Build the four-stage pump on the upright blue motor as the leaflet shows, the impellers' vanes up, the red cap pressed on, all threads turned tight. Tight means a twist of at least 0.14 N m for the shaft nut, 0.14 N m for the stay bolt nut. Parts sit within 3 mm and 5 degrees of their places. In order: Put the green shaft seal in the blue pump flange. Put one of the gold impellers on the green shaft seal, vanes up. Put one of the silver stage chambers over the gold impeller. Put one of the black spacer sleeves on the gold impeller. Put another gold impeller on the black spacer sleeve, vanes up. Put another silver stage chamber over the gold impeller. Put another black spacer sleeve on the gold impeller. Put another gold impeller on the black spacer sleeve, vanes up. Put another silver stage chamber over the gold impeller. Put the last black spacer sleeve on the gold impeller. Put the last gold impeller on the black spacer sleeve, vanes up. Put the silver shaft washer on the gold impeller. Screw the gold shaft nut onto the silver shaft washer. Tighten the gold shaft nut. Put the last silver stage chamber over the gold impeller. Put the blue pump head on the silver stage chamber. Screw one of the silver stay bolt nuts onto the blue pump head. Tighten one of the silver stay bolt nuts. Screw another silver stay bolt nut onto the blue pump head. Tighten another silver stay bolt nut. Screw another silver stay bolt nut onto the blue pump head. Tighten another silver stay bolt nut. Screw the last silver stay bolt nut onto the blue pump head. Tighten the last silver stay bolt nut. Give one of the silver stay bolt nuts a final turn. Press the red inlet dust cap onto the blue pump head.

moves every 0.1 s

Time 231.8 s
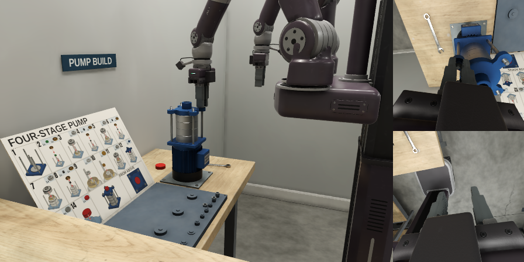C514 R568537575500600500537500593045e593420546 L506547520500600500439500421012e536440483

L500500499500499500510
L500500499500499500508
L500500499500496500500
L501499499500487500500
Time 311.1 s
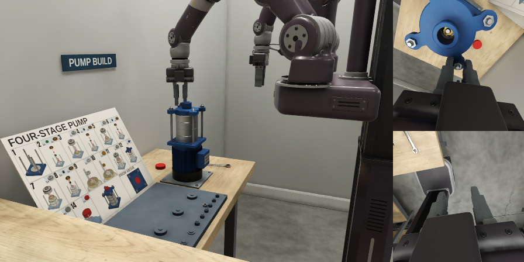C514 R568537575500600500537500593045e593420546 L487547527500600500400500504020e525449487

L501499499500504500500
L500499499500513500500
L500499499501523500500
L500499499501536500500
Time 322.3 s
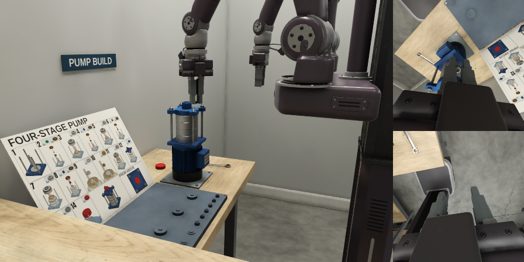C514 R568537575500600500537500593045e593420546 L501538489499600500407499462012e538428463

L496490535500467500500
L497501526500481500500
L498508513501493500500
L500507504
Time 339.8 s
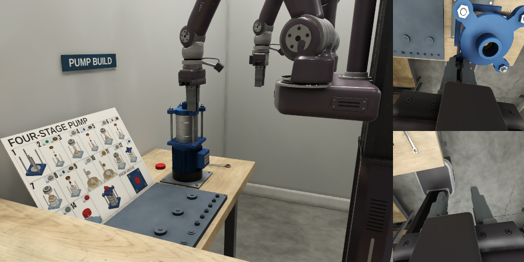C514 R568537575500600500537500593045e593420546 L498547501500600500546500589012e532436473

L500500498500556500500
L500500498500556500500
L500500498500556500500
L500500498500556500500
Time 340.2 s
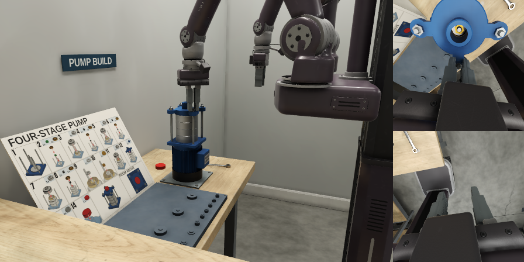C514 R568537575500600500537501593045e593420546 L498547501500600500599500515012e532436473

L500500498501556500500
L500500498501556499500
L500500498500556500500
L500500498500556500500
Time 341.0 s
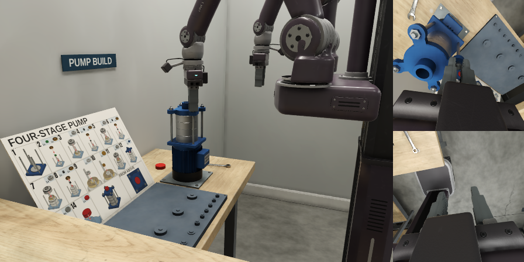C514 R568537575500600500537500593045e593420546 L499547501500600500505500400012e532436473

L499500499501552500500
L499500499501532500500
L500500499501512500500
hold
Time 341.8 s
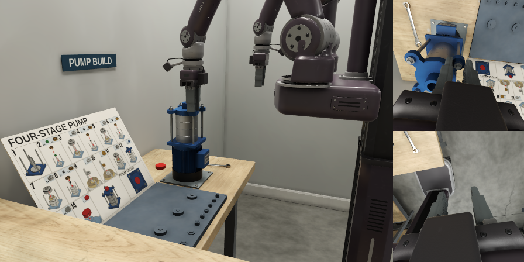C514 R568537575500600500537500593045e593420546 L498547501500600500457500410022e532436473

L500499499500476500500
L500499499500462500500
L501499499500450500500
L501499499500445500500
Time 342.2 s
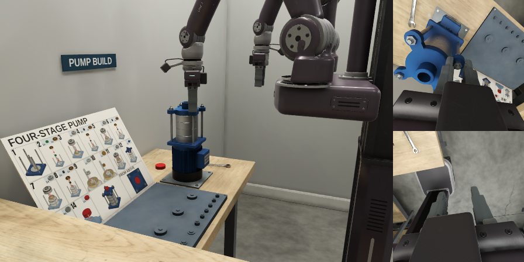C514 R568537575500600500537500593045e593420546 L498547501500600500510500401020e531436473

L501499499499444501500
L501499499499444500500
L501499499500444500500
L500499499500444500500
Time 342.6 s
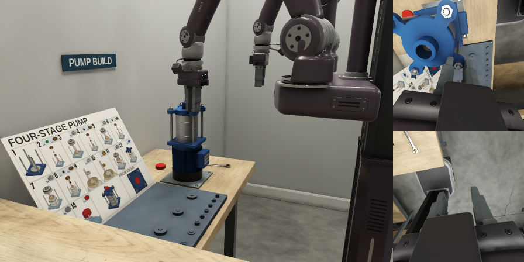C514 R568537575500600500537500593045e593420546 L498547501500600500581500441020e532436473

L501499499499444500500
L501499499499444500500
L501499499500444501500
L501499499500444501500
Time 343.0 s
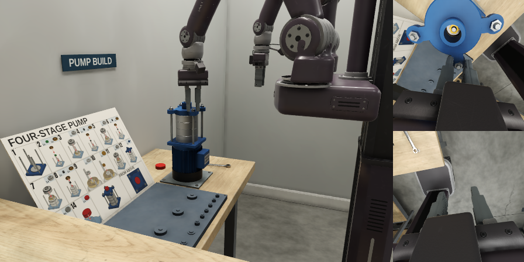C514 R568537575500600500537500593045e593420546 L498547501500600500598500520020e532436473

L501500499500444500500
L501500499500444499500
L500499499500444500500
L500499499499444500500
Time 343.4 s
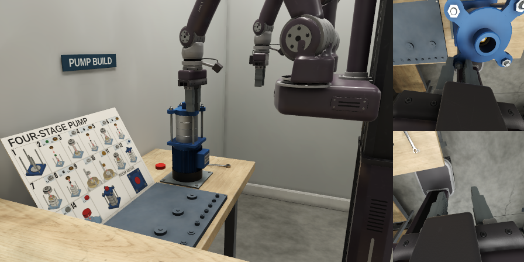C514 R568537575500600500537500593045e593420546 L498547501500600500551500586020e532436473

L501499500500444500500
L501499500500444500500
L501499499500444500500
L501499499499444500500
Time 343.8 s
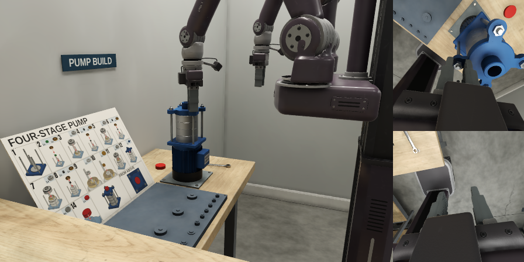C514 R568537575500600500537500593045e593420546 L498547501500600500470500595020e531436473

L501499499499444500500
L500499499500444501500
L500499499500444501500
L501499499500444500500
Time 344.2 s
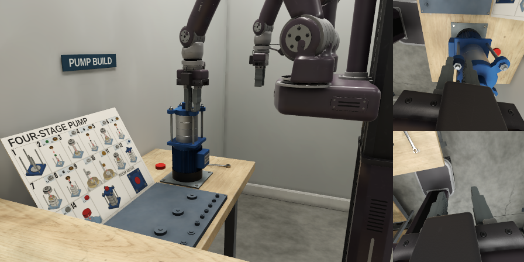C514 R568537575500600500537500593045e593420546 L498547501500600500409500542020e532436473

L501500499500448500500
L501500499500467500500
hold
hold
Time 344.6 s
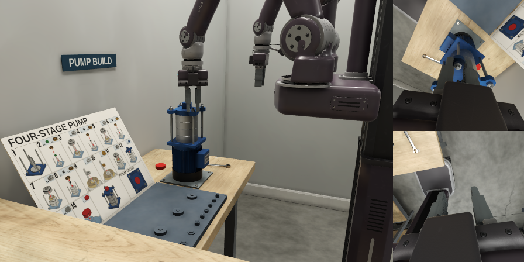C514 R568537575500600500537500593045e593420546 L498547501500600500400500493020e531436473

hold
L501499499500501500480
L501499499500504500500
L500499499500513501500
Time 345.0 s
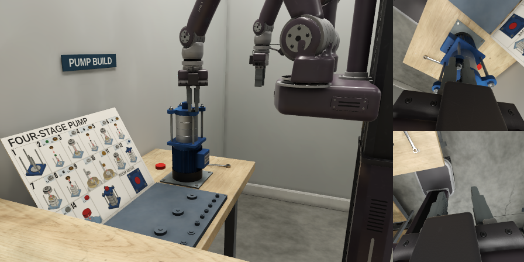C514 R568537575500600500537500593045e593420546 L498547501500600500400500498012e531436473

L500499499500524501500
L500499499500538500500
L500499499501549500500
L500499499501555500500
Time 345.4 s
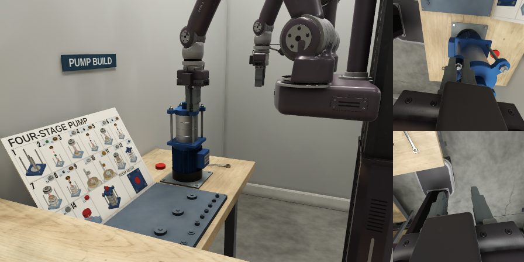C514 R568537575500600500537500593045e593420546 L498547501500600500417500555012e532436473

L500499499501556500500
L500499499500556500500
L500499499500556500500
L500499499500556500500
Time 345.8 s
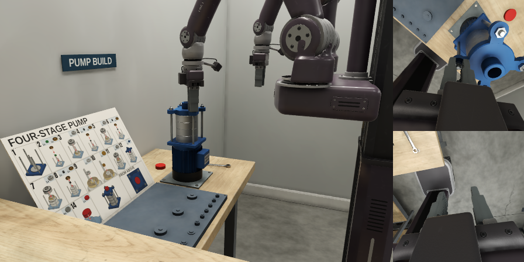C514 R568537575500600500537500593045e593420546 L498547501500600500486500599012e532436473

L500499499501555500500
L500499499501555500500
L500499499501556500500
L500499499500556500500
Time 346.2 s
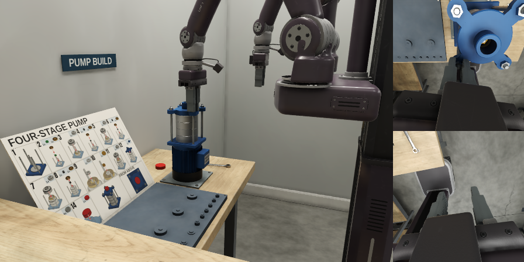C514 R568537575500600500537500593045e593420546 L498547501500600500555500584012e531436473

L500499499500556500500
L500499499500556500500
L500499499501556500500
L500499498501556500500
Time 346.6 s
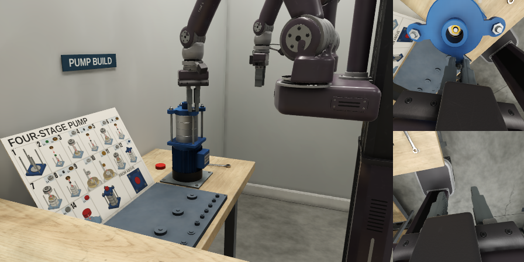C514 R568537575500600500537500593045e593420546 L498548501500600500599500516012e531436473

L500499498500556500500
L500499498500556500500
L500499499500556500500
L500499499500556500500
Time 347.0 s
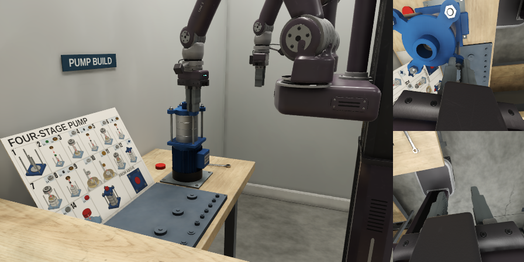C514 R568537575500600500537500593045e593420546 L498548501500600500571500429012e532436473

L500499499501556500500
L500499499501556500500
L500499499501556500500
L500499499500556500500
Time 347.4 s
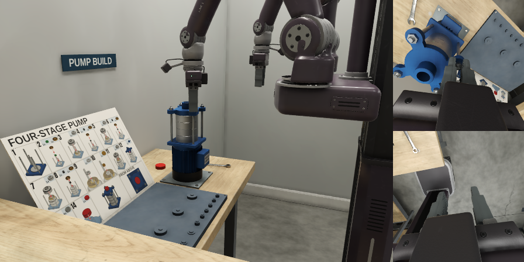C514 R568537575500600500537500593045e593420546 L498548501500600500495500400012e531436473

L500499499501552500500
L500499499501533500500
L500499499500512500500
L500499499500502500500
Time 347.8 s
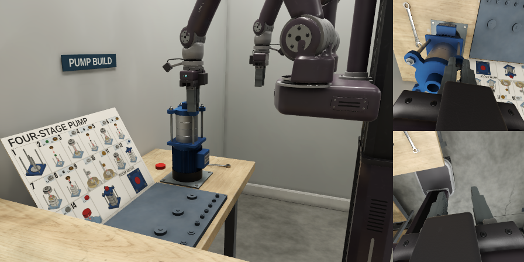C514 R568537575500600500537500593045e593420546 L498548501500600500457500410012e531436473

hold
hold
L500499499500498500510
L500499499500496500508
L500499499500487500500
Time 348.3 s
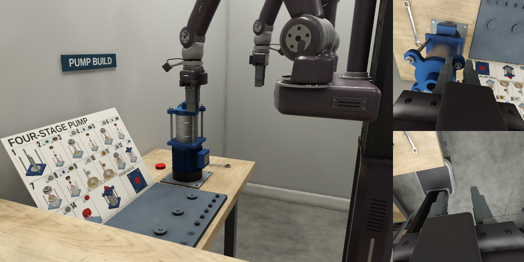C514 R568537575500600500537500593045e593420546 L498548501500600500461500408020e531436473

L501499499500476500500
L501499499500462500500
L501499499500450500500
L501500499499445500500
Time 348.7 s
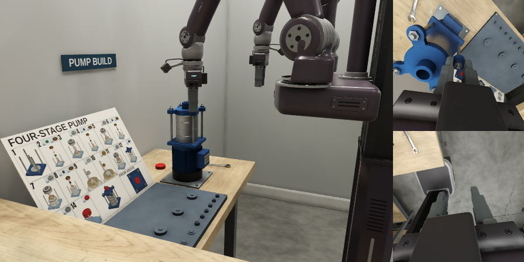C514 R568537575500600500537500593045e593420546 L498547501500600500521500402020e531436473

L501500499499444500500
L501499499499444501500
L501499499500444501500
L501499499500444500500
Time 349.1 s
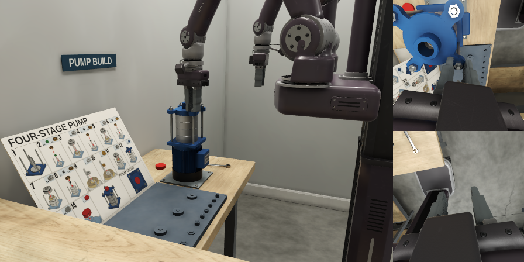C514 R568537575500600500537500593045e593420546 L498548501500600500581500441020e532436473

L500499499500444500500
L500499499499444500500
L501499499499444500500
L501499499500444500500
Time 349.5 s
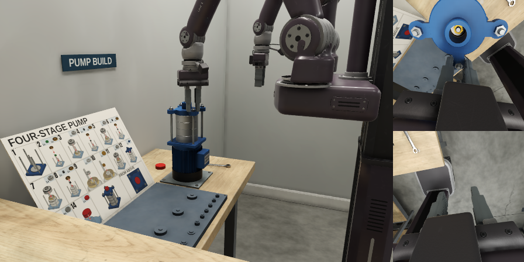C514 R568537575500600500537500593045e593420546 L498548501500600499598500521020e531436473

L501499499500444500500
L501500499500444500500
L501500499500444500500
L501499499500444500500
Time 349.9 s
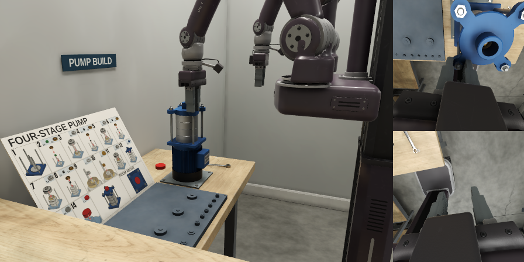C514 R568537575500600500537500593045e593420546 L498548501500600500541500591020e531436473

L501499499499444500500
L501499499499444500500
L500499499500444500500
L500499499500444501500
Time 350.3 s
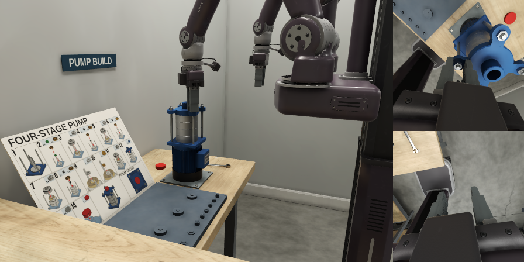C514 R568537575500600500537500593045e593420546 L498548501500600500460500592020e531436473

L501499499500444501500
L501499499500444500500
L501499499500444500500
L501499499499444500500
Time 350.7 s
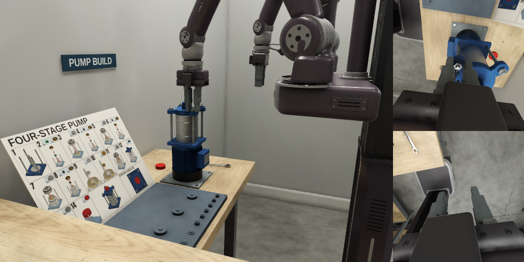C514 R568537575500600500537500593045e593420546 L498548501500600500409500541020e531436473

L501499499499448500500
L500499499500467500500
hold
L501500499500498501500
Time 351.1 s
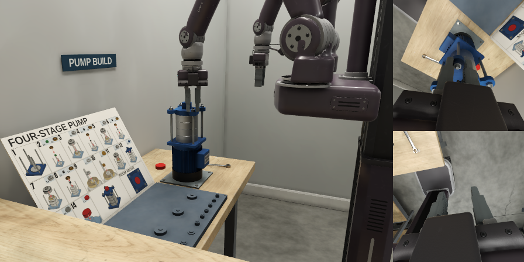C514 R568537575500600500537500593045e593420546 L498547501500600500400500492020e531436473

hold
hold
L501499499500501500480
L501499499500504500500
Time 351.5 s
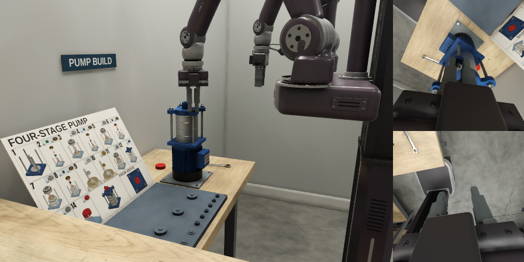C514 R568537575500600500537500593045e593420546 L498548501500600500400500493012e531436473

L500499499501513500500
L500499499501524500500
L500499499500536500500
L500499499500546500500
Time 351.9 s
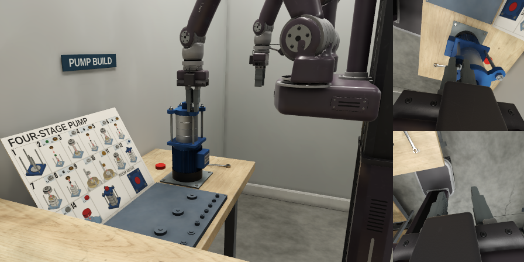C514 R568537575500600500537500593045e593420546 L498548501500600500406500535012e531436473

L500499499500550500500
L500499499501551500500
L500499499501551500500
L501499499500551500500
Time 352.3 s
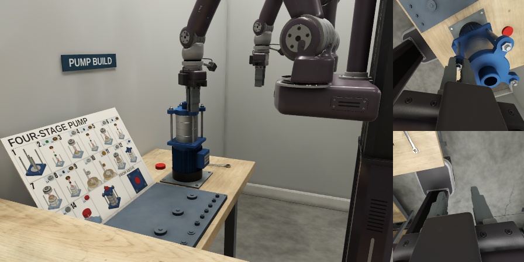C514 R568537575500600500537500593045e593420546 L498548501500600500456500590012e531436473

L501499499500551500500
L501499499500551500500
L501499499500551500500
L501498499501551499500
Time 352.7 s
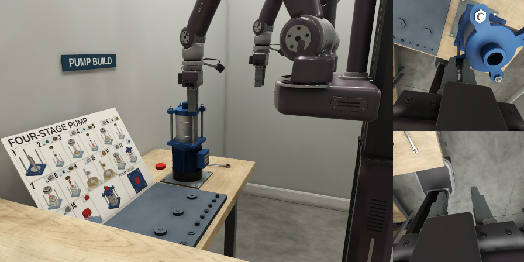C514 R568537575500600500537500593045e593420546 L498548501500600500530500595012e531436473

L501498499501551499500
L501498498500551500500
L501498498500551500500
L501498498501551500500
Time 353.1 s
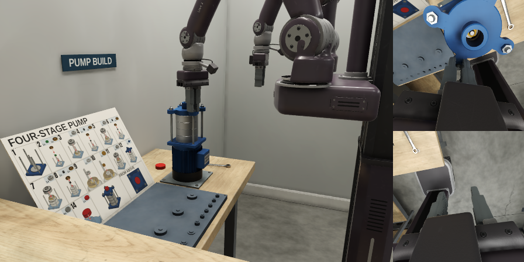C514 R568537575500600500537500593045e593420546 L498548501500600500588500548012e531436473

L500498498501551500500
L500498498500551500500
L500498498500551500500
L500498498500548500500
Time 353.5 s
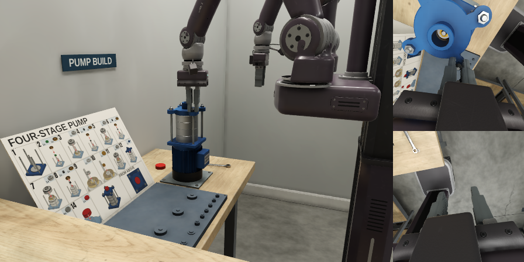C514 R568537575500600500537500593045e593420546 L498548501500600500597500476012e531436473

L500498498500531500500
hold
L500498498500503500500
hold
hold
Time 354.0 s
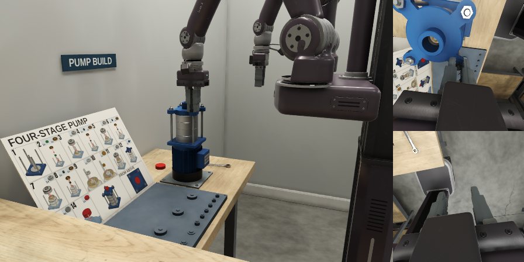C514 R568537575500600500537500593045e593420546 L498548501500600500591500458012e531436473

L500498498500501500510
L500498498500501500509
hold
hold
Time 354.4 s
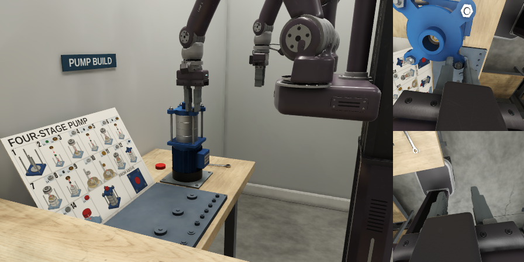C514 R568537575500600500537500593045e593420546 L498547501500600500591499458021e531436473

L501498499
L501492499
L501484500
L502475502500503500500
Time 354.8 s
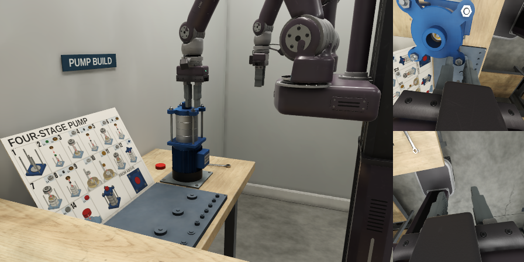C514 R568537575500600500537500593045e593420546 L498543501500600500590499457021e533434472

L504472506500507500500
L507480515500512500500
L510492524500515500500
L512498528500517500500
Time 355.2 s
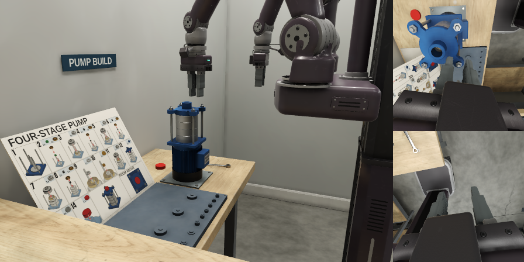C514 R568537575500600500537500593045e593420546 L501536509500600499581500441021e537431473

L512501529501517500500
L512505526501515499500
L511510521500513499500
L506517512501508500500
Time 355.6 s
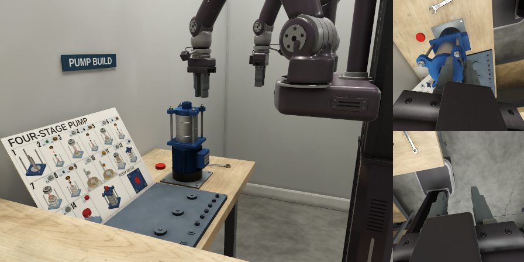C514 R568537575500600500537500593045e593420546 L506539520500600499566499425021e538435480

L502522504
L501520499
L501514498
L500506498
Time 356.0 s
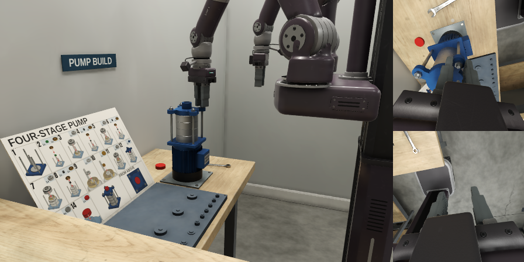C514 R568537575500600500537500593045e593420546 L506547520500600500566500425021e535439483

hold
hold
L501499499
L501499499500500500479
hold
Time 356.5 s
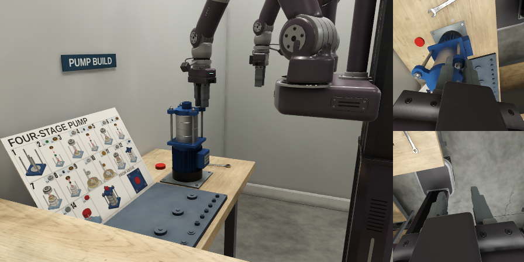C514 R568537575500600500537500593045e593420546 L506547520500600500566500425018e535439483

hold
hold
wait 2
L500500499500517500500
L500500499500531500500
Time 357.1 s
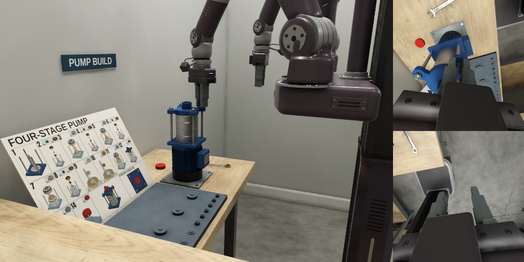C514 R568537575500600500537500593045e593420546 L506547520500600500558500419012e535439483

L500500499500523500500
hold
hold
hold
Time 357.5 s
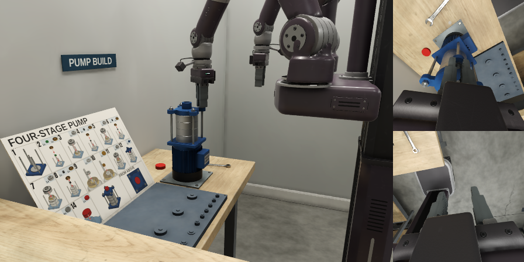C514 R568537575500600500537500593045e593420546 L506547520500600500541500409012e535439483

L500499499500514500500
L500499499500528500500
L500499499501533500500
L500499499501531500500
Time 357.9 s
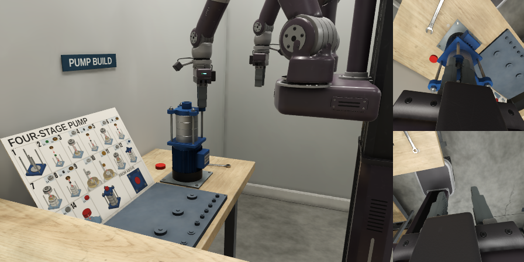C514 R568537575500600500537500593045e593420546 L506547520500600500509500400012e535439483

L500499499500520500500
hold
hold
R492502496500498500508 L500499499500501500518
